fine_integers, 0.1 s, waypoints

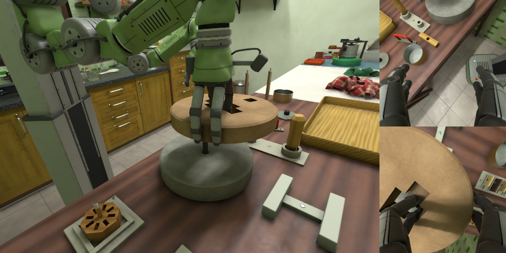R 493 -374 186, 2 -3 -100, -32 -95 2, 90, tips 17 -50 147, 18 56 147, -18 56 147, -18 -50 147. L 479 134 158, 14 -54 -83, -99 -1 -16, 126, tips 18 74 147, 18 -74 147, -18 -74 147, -18 74 147. Base. Camera 463 -733 366, -6 89 -45, 100 4 -5
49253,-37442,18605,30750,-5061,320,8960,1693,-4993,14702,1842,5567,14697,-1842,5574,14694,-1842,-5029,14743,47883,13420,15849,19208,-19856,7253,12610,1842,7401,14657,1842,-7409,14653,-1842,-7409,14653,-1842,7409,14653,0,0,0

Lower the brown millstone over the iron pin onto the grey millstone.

46903,-35462,18231,31461,-3789,546,7497,1834,-2206,14284,1842,969,14066,-1842,958,14073,-1842,-609,13776,47779,13471,15919,19204,-19861,7302,12610,1842,7402,14656,1842,-7410,14652,-1842,-7410,14652,-1842,7410,14652,-1,23,5
